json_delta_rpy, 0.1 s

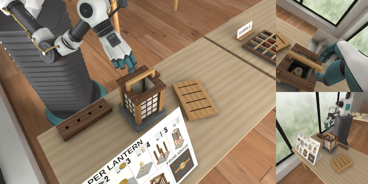R 541 -509 327, 15 6 -99, 57 -82 4, 31, tips 15 24 124, 24 70 125, 6 70 125, -10 41 66, -22 39 59. Base. Camera 589 -1030 833, -2 61 -79, 100 -1 -3

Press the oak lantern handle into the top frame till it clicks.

{"arm": {"position": {"x": -8.7, "y": 0.1, "z": 6.1}, "rotation": {"roll": 1.2, "pitch": -1.5, "yaw": 0.0}}}
